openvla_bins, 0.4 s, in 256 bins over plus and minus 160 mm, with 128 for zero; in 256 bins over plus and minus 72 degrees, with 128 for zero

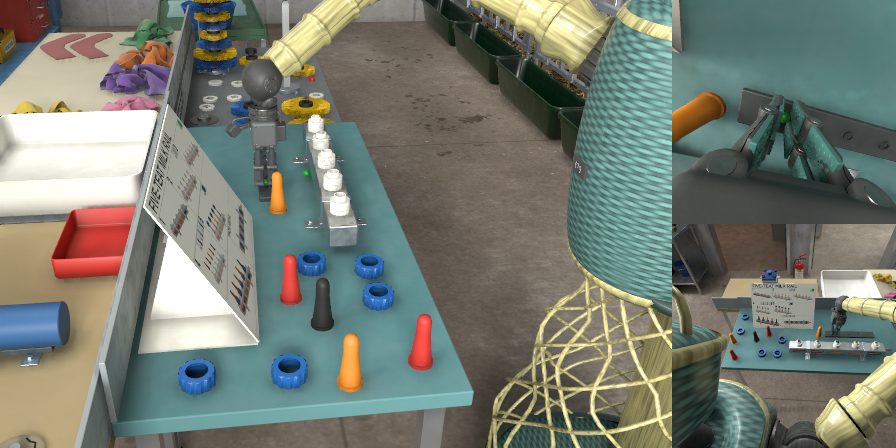R -163 -110 1555, -2 87 49, -13 -49 86, 12. Base. Camera 717, 2 -87 -50

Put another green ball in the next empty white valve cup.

152 95 91 128 128 128 20 128 128 128
